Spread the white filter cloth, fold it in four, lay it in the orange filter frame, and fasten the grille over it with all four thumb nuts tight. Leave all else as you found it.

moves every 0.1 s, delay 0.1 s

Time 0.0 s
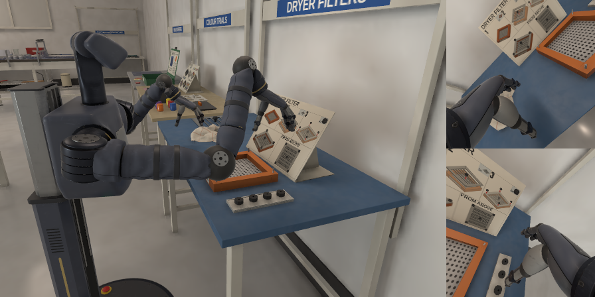C521 R542569488500600500599500514096t515488623i521606624m504606625r487607622l472604602e497577431 L461596590500600500401500486096t515512623i521394624m504394625r487393622l472396602e381602604

hold
R500498500 L500498500
R500493500e500493500 L500493500e500493500
R500486500e500486500 L500486500e500486499
R499480499e500480500 L499480499e500480499
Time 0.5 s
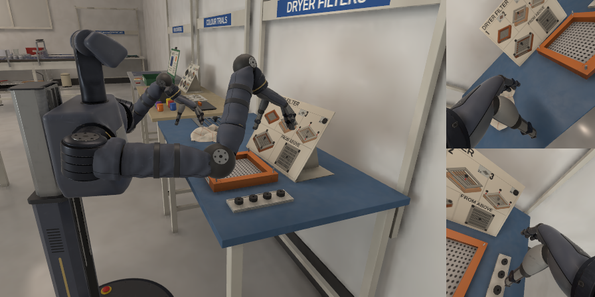C521 R542567488500600500599500514096t515488623i521606624m504606625r487607622l472604602e497576431 L461593590500600500401500486096t515512623i521394624m504394625r487393622l472396602e381600604

R499476499e500477500 L499476499e501477501
R500473500e500475501 L500473500e502475503
R500476500e500477501 L500476500e501477502
R500481500e500481500 L500481500e500481500
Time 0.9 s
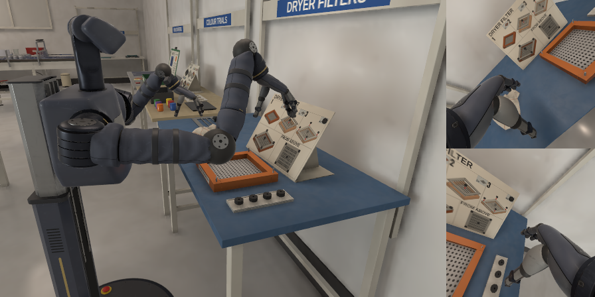C521 R542556488500600500599500514096t515488623i521606624m504606625r487607622l472604602e497566431 L461582590500600500401500486096t515512623i521394624m504394625r487393622l472396602e382590605

R500482500e500482500 L500482500e500482500
R500482500e500482500 L500482500e500482500
R500482500e500482500 L500482500e500482500
R500482500e500482500 L500482500e500482500
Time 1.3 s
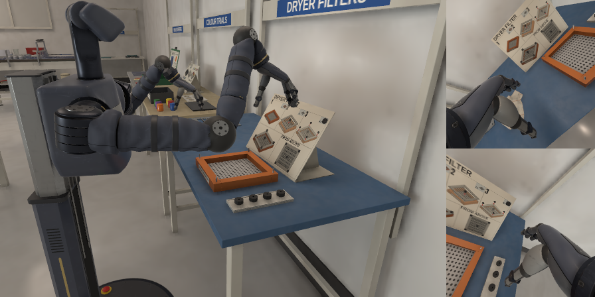C521 R542548488500600500599500514096t515488623i521606624m504606625r487607622l472604602e497557431 L461574590500600500401500486096t515512623i521394624m504394625r487393622l472396602e382582605

R500482500e500482500 L500482500e500482500
R500483500e500483500 L500483499e499483499
R500482500e500482500 L500481499e500481499
R500482499e500481499 L500481500e499481499
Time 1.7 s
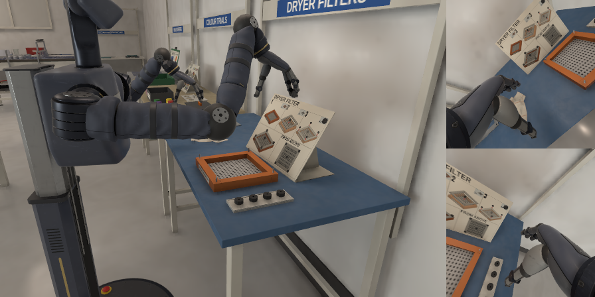C521 R542540488500600500599500514096t515488623i521606624m504606625r487607622l472604602e497549431 L461566590500600500401500486096t515512623i521394624m504394625r487393622l472396602e382574605

R500485499e500485498 L500486500e497484497
R500492500e500491499 L500493500
R500498500
L500500500
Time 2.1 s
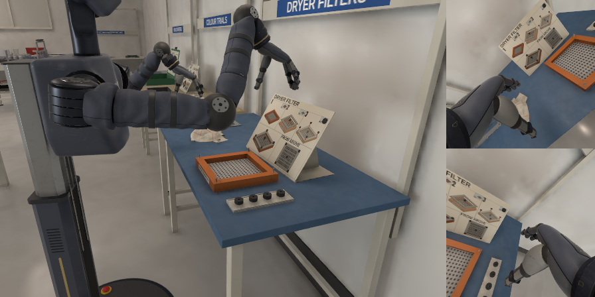C521 R542535488500600500599500514096t515488623i521606624m504606625r487607622l472604602e497542431 L461561590500600500401500486096t515512623i521394624m504394625r487393622l472396602e381567604

hold
hold
hold
B500500498
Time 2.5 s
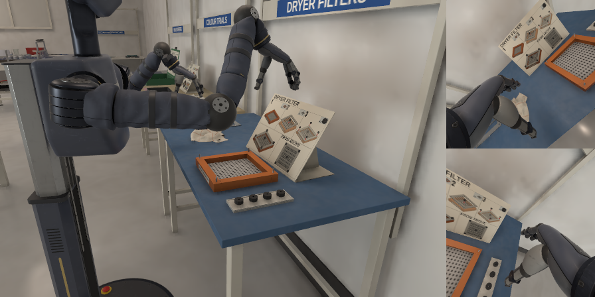C521 R542535488500600500599500514096t515488623i521606624m504606625r487607622l472604602e497543431 L461562590500600500401500486096t515512623i521394624m504394625r487393622l472396602e381567604

B500500492
R500500500 B500500483
B500500474
R500500498 L501499498 B500500466
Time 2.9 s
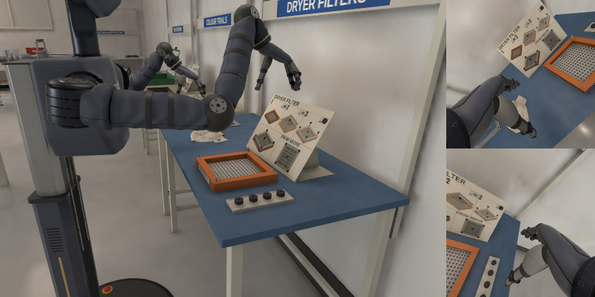C521 R543535483500600500599500511096t515488623i521606624m504606625r487607622l472604602e496543428 L465562588500600500401500489096t515512623i521394624m504394625r487393622l472396602e384567604

R500500497 B500500459
B500500453
L500500499 B500500446
B500500440
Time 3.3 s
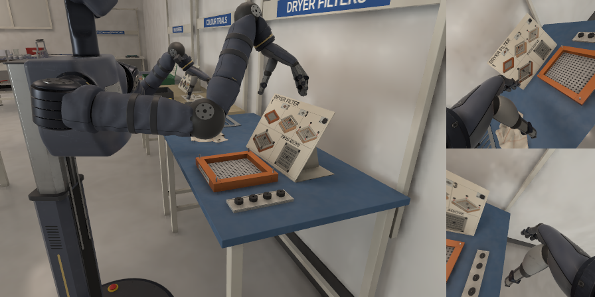C521 R543535462500600500600500497096t515488623i521606624m504606625r487607622l472604602e490543415 L480561576500600500400500503096t515512623i521394624m504394625r487393622l472396602e401567604

B500500435
R500500498 B500500430
L500499499 B500500426
B500500423
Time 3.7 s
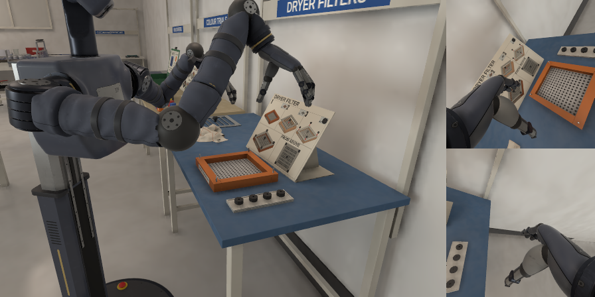C521 R537535431500600500597500477096t515488623i521606624m504606625r487607622l472604602e476543397 L499562556500600500403500523096t515512623i521394624m504394625r487393622l472396602e426567599

B500500422
B500500420
B500500419
L500500499 B500500419
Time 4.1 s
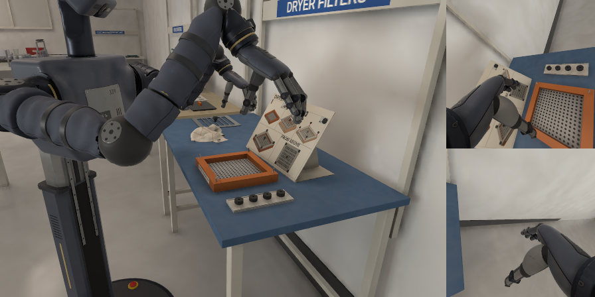C521 R523535396500600500589500454096t515488623i521606624m504606625r487607622l472604602e456543378 L516561526500600500411500546096t515512623i521394624m504394625r487393622l472396602e456567587

B500500421
B500500423
B500500426
B500500429
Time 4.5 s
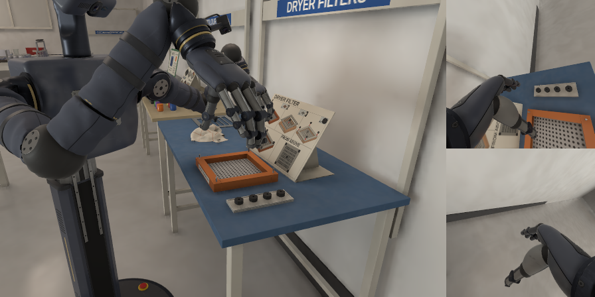C521 R500535366500600500575500434096t515488623i521606624m504606625r487607622l472604602e431543365 L526561494500600500425500566096t515512623i521394624m504394625r487393622l472396602e482567568

B500500434
L499500501 B500500439
B500500445
R500499501 B500500452
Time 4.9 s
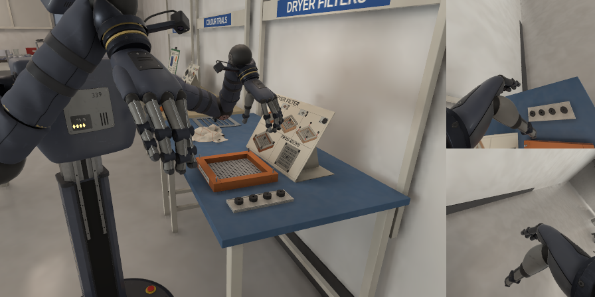C521 R477535346500600500560500420096t515488623i521606624m504606625r487607622l472604602e408543359 L527562467500600500440500580096t515512623i521394624m504394625r487393622l472396602e500567547

L500499501 B500500459
B500500466
R501500501 L501500501 B500500474
B500500482
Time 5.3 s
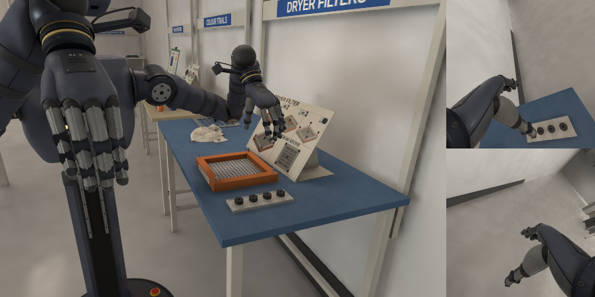C521 R461535337500600500550500414096t515488623i521606624m504606625r487607622l472604602e393543358 L525561451500600500450500586096t515512623i521394624m504394625r487393622l472396602e509567531

R501500501 L500500502 B500500490
B498500497
B492500501
R500499502 B484500501
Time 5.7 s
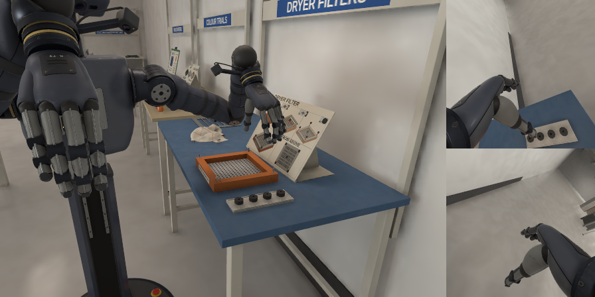C521 R458535336500600500548500412096t515488623i521606624m504606625r487607622l472604602e388543358 L525562448500600500452500588096t515512623i521394624m504394625r487393622l472396602e510567527

B474500500
B465500500
B457500500
B450500500
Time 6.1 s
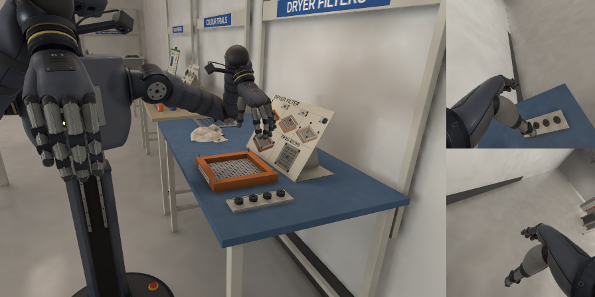C521 R452535347500600500548500412096t515488623i521606624m504606625r487607622l472604602e383543368 L519562459500600500452500588096t515512623i521394624m504394625r487393622l472396602e505567537

B445500500
B440500500
B436500500
B433500500
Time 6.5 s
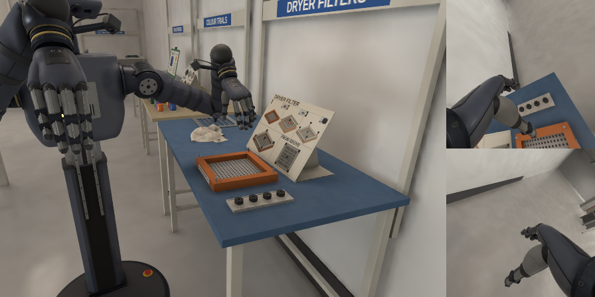C521 R440535369500600500548500412096t515488623i521606624m504606625r487607622l472604602e372543389 L507562481500600500452500588096t515512623i521394624m504394625r487393622l472396602e493567558

B432500499
B432500499
B434500500
B437500500
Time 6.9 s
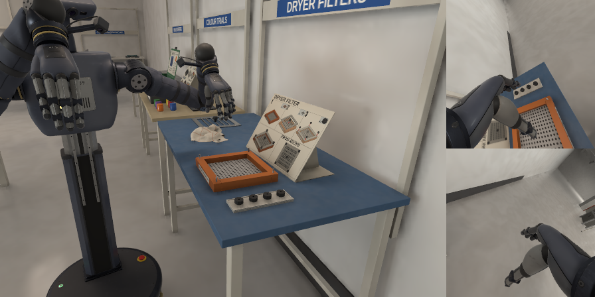C521 R425535396500600500548500412096t515488623i521606624m504606625r487607622l472604602e357543415 L492561508500600500452500588096t515512623i521394624m504394625r487393622l472396602e479567584

B441500500
B447500500
B453500500
B460500499
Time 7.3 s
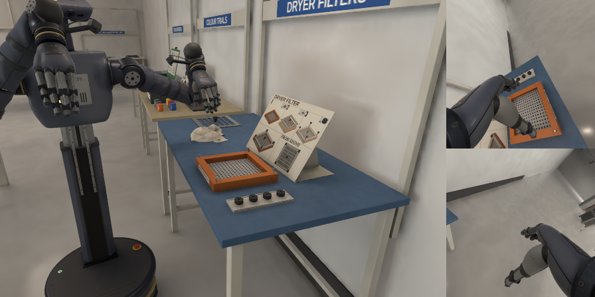C521 R412535419500600500548500412096t515488623i521606624m504606625r487607622l472604602e345543438 L479561531500600500452500588096t515512623i521394624m504394625r487393622l472396602e466567608

B468500499
B477500500
B486500500
B495500501
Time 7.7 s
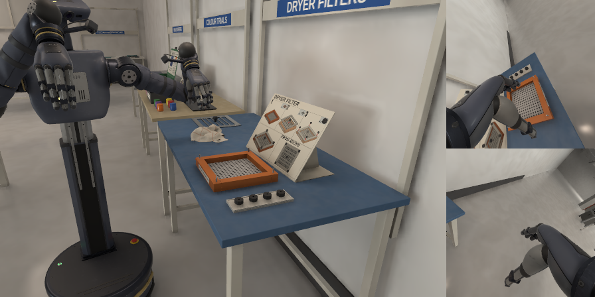C521 R406534430500600500548500412096t515488623i521606624m504606625r487607622l472604602e337543451 L473561542500600500452500588096t515512623i521394624m504394625r487393622l472396602e459567620

B500500505
B501500511
B500500519
B500500527
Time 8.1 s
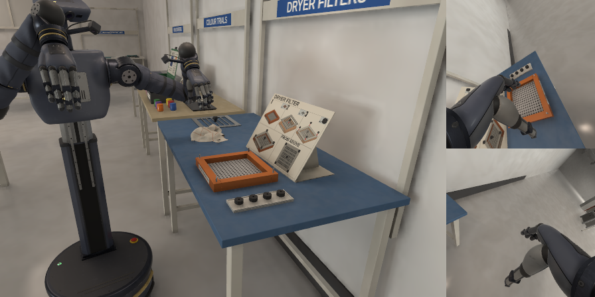C521 R409535431500600500550500413096t515488623i521606624m504606625r487607622l472604602e339543452 L474562544500600500450500587096t515512623i521394624m504394625r487393622l472396602e458567623

R500498503 B500500535
L500500502 B500500541
B500500547
R501501500 B500500553
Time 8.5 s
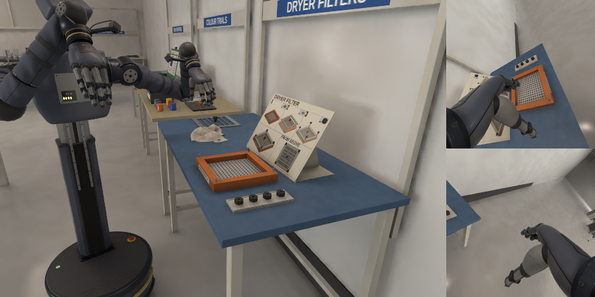C521 R424535440500600500559500419096t515488623i521606624m504606625r487607622l472604602e350542453 L475561560500600500441500581096t515512623i521394624m504394625r487393622l472396602e451567635

B500500559
B500500564
L500500501 B500500569
R500499501 L500500501 B500500572
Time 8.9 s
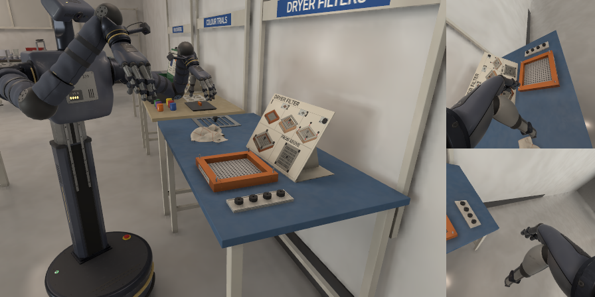C521 R446535459500600500573500432096t515488623i521606624m504606625r487607622l472604602e371543457 L474561586500600500427500568096t515512623i521394624m504394625r487393622l472396602e437568654

B500500575
B500500578
B500500580
B500500581
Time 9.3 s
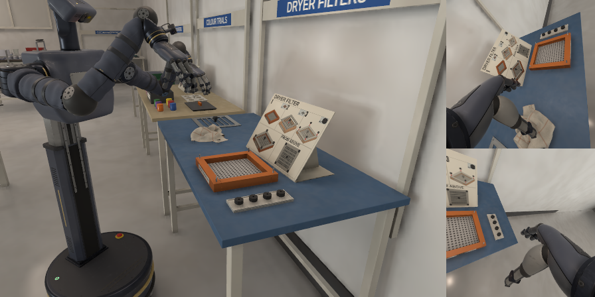C521 R469535487500600500587500451096t515488623i521606624m504606625r487607622l472604602e395542468 L466561618500600500413500549096t515512623i521394624m504394625r487393622l472396602e415568675

B500500582
R500500500 B500500582
B500500581
B500500579
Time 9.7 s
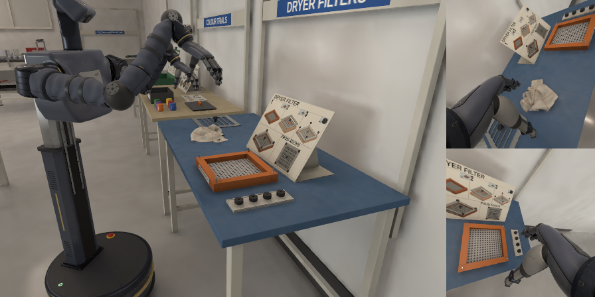C521 R485535523500600500597500474096t515488623i521606624m504606625r487607622l472604602e418542485 L449562648500600500403500526096t515512623i521394624m504394625r487393622l472396602e385568690

B500500577
B500500574
B500500570
B500500565
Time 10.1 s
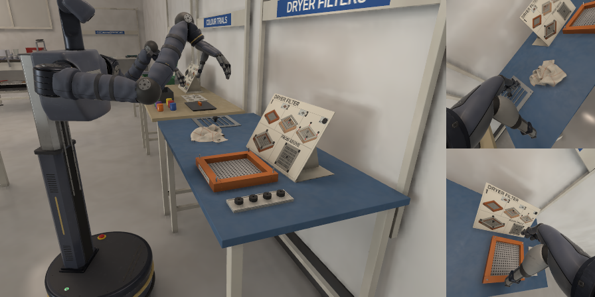C521 R491535558500600500600500498096t515488623i521606624m504606625r487607622l472604602e435542506 L427562672500600500400500502096t515512623i521394624m504394625r487393622l472396602e355568698

B500500560
R500500498 B500500555
B500500549
B500500543
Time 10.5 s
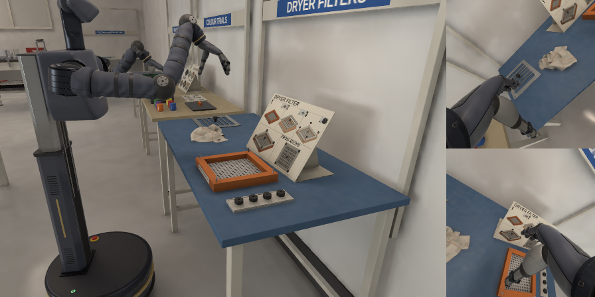C521 R490535586500600500599500516096t515488623i521606624m504606625r487607622l472604602e445542526 L407562686500600500401500484096t515512623i521394624m504394625r487393622l472396602e330568698

L501499499 B500500536
R500500499 B500500529
R500500498 L501500499 B500500522
B500500515
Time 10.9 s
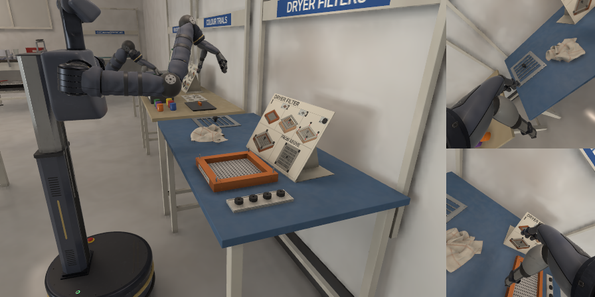C521 R487535601500600500597500526096t515488623i521606624m504606625r487607622l472604602e449542538 L394561692500600500403500474096t515512623i521394624m504394625r487393622l472396602e315567697

R501500498 L501500499
hold
hold
hold
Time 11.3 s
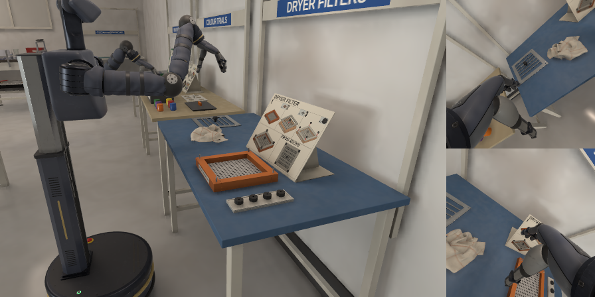C521 R487535604500600500596500528096t515488623i521606624m504606625r487607622l472604602e450543541 L392561693500600500404500472096t515512623i521394624m504394625r487393622l472396602e311567696

hold
hold
hold
Le505505500
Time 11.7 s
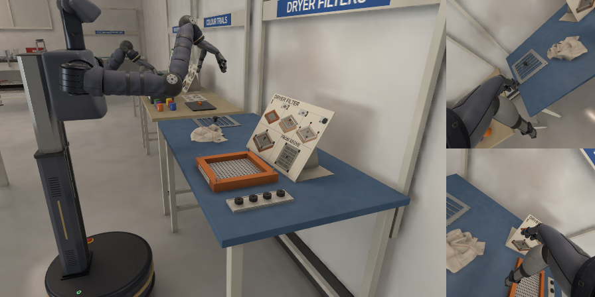C521 R487535603500600500596500528096t515488623i521606624m504606625r487607622l472604602e450543541 L392561693500600500404500472096t515512623i521394624m504394625r487393622l472396602e311567696

Le510510499
Le511510499
R500501498t500508501i500492501m500492500r500492500l500494503 L504502497500501500500t500492501i500508501m500508500r500508500l500506503e512508500
R499502494501498499500t500511501i500488501m500488500r500488500l500491505e502503490 L512505493500503500500t500489501i500512501m500512500r500512500l500509505e511504502
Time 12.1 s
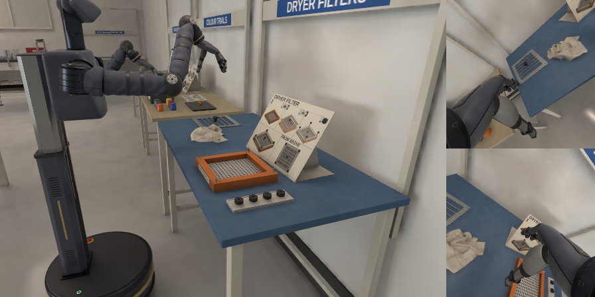C521 R487535603500600500596500528096t515488623i521605624m504606625r487606622l472604602e450543541 L392562693500600500404500472096t515512623i521395624m504394625r487393622l472396602e315570696

R499503489501497497500t500512501i500487501m500488500r500488500e505503480 L522508488500504500500t500488501i500513501m500512500r500512500
R499505485501496496500t500512500i500489500m500488500r500488500l501494503e505506475 L530511482500506500500t500488500i500511500m500512500r500512500l501506503
R498506482502495496500t500512500i500489500m500488500r500488500l501492503e505506470 L536514478500508500500t500488500i500511500m500512500r500512500l501509503
R497507481502494496500t500512500i500489500m500488500r500488500l501490502e504506467 L541516477500509499500t500488500i500511500m500512500r500512500l501510502
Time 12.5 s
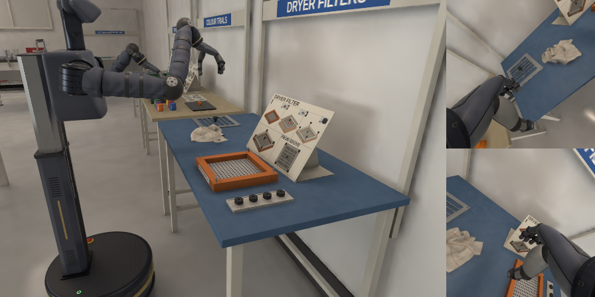C521 R486537598505600502594495533071t515504624i521589626m504590625r488590622l472594607e452544533 L403566687499600500402499480071t515496624i521411626m504410625r488409622l472406607e318568698

R498506483501494497500t500512500i500489500m500488500r500488500l500489501e503503468 L536514480500507499500t500488500i500511500m500512500r500512500l500511501
R499505488501496498500t500511500i500488500m500488500r500488500l500488500e501503478 L526510485500505499500t500497500i500501500m500501500r500506500l500507500
R498503491501497498500t500510500i500493500m500490500r500493500l500489500e500502484 L520508488499504499500t501483498i500508499m500504499r500505500l500507500e506471509
R498502492501497498500t500503500i500494500m500495500r500495500l500495500e500501485 L517507490499504499500t500498500i500504500m500505500r500503500l500505500e510482506
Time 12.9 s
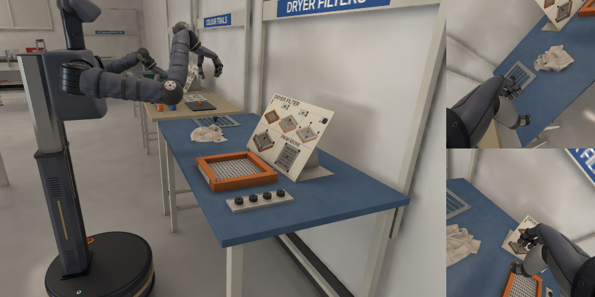C521 R486539592510599504591489539042t515518624i521575626m504575625r488575622l473579609e453546521 L417572679499600501400499490050t515485624i521420626m504420625r488422622l473418609e322551705

R499502492501498499500t500502500m500497500r500497500l500495500e500501484 L517507491500504499500t500497500m500505500r500503500e518505503
R499504488501497498500t500499500m500499500e499502478 L526510487500505499500t500499500i500502500m500501500
R499506483502495497500t501510498i500494499m500496499e497507472 L537515480499507499500t500501500i500501500m500501500
R499508480503494496500t500501500i500499500m500499500e495511470 L543516476500509499500
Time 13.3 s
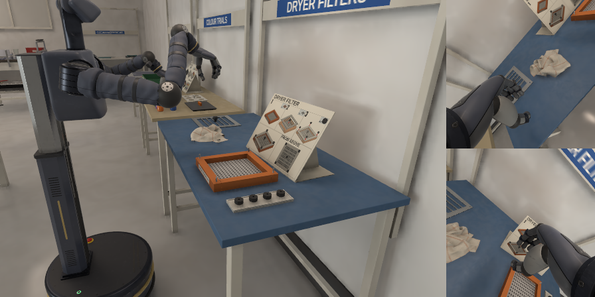C521 R485541587513599506589485544035t515521624i521571626m504571625r488571622l473573609e453547513 L427576674500600500400500497039t515479624i521426625m504424625r488425622l473423609e332554706

R498508479503493496500t500501500i500501500 L543517475501509500500i500499500
R498507479502494496500 L542516475500509500500
R497507480502494496500m500501500 L541516476500509499500
R497507481503494496500 L541517477500508499500
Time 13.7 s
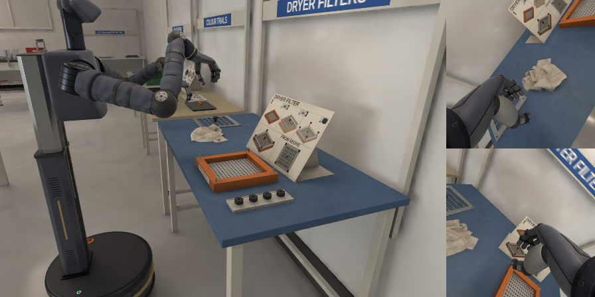C521 R484544578519598511583478551032t515523624i521570626m504570625r488571622l473573609e450552500 L446583662499600500401499512040t515481624i521425625m504425625r488425622l473423609e356569699

R497507481503494496500 L541518477500508499500
R498507480503494496500 L542518477500509499500
R498507479503494496500 L542517477500509499500
R498508480503493496500 L541517477500508499500
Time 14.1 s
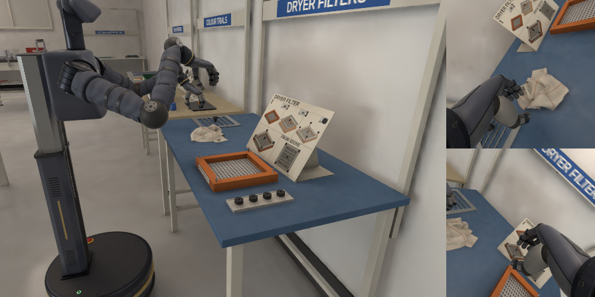C521 R483547570524595518576470557033t515523624i521571626m504570625r488571622l473573609e444558487 L465591651499600500403499525040t515481624i521425625m504426625r488425622l473423609e373575690

R498508480503493497500 L541517478500508499500
R498507480504494497500 L541517478500509499500
R498507480504494497500 L542518478499509499500
R498507481503494497500 L540517479499508499500
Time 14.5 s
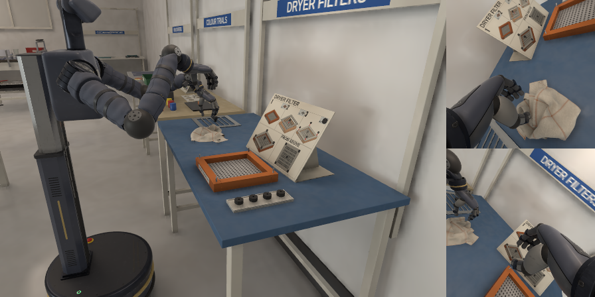C521 R483550561527593525568463563033t515523624i521571626m504570625r488571622l473573609e435563474 L483599641499600501408499539040t515481624i521425625m504426625r488425622l473423609e389576678

R498507482503495497500 L537515480500507499500
R498506486503496497500 L530513484500506499500
R499504489502497498500 L522510489500504499500
R499502494501498499500 L513506495499502499500
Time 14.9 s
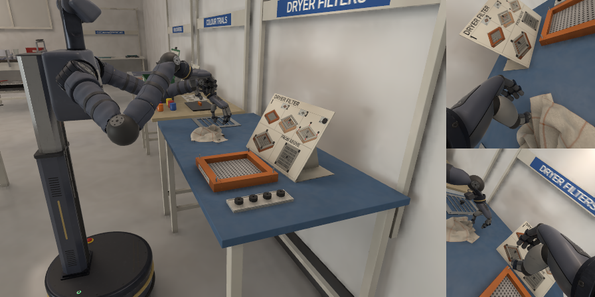C521 R482553554529590531562457566033t515523624i521571626m504570625r488571622l473573609e425564463 L498605632499600501413499549040t515481624i521425625m504426625r488425622l473423609e402572665

hold
L500501502
hold
hold
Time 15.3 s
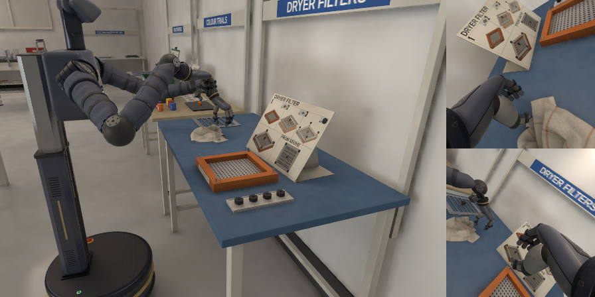C521 R482554554529590532561456567033t515523624i521571626m504570625r488571622l473573609e423564461 L500606631500600500413500550040t515481624i521425625m504426625r488425622l473423609e404571662

hold
L500507500t500499500i500501500r500502500l500502500
L500515500t500493499i500504499m500502499
L500523500t500498500i500502500m500502500
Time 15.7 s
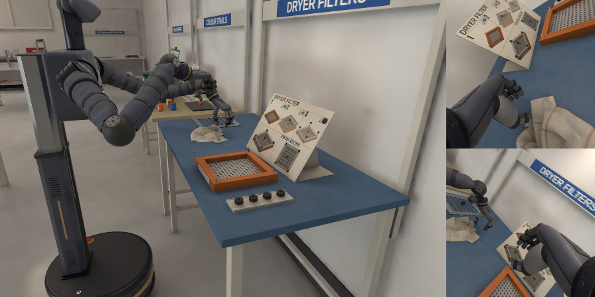C521 R482554553529590532561456567033t515523624i521571626m504570625r488571622l473573609e423564461 L500608631500600500413500549040t515480624i521426625m504426625r488426622l473424609e404572662

L500527500t500493499i500504500m500502500
L499528500t500502501i500499501m500500501
L499526500i500499500
L500520500
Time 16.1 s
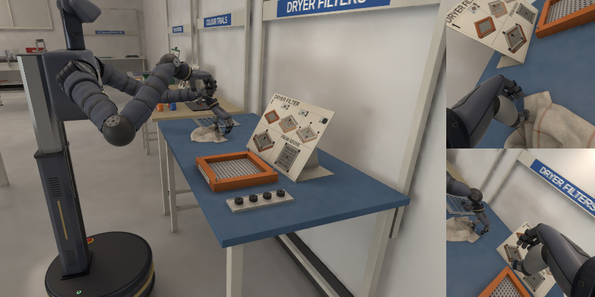C521 R482554553529590532561456567033t515523624i521571626m504570625r488571622l473573609e423564461 L500620631500600500413500550034t515476624i521428626m504427625r488427622l473425609e403576660

L500515500
L499510500
L500506500
L500503500
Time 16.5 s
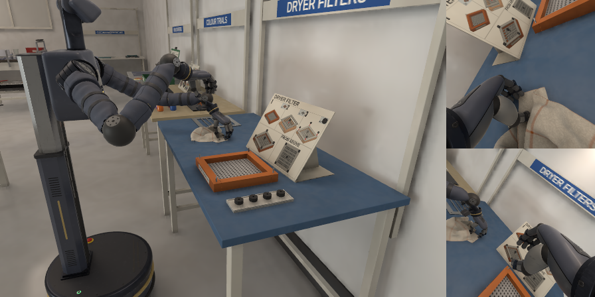C521 R482554553529590532561456567033t515523624i521571626m504570625r488571622l473573609e423564461 L500626631500600500413500550036t515478625i521427625m504427626r488427622l473425609e402578658

hold
Lt500501500
hold
Lt500495500i500504500m500504500r500504500l500504500
Lm500505500r500505500l500505500
Lt500494500i500504500m500505500r500505500l500505500
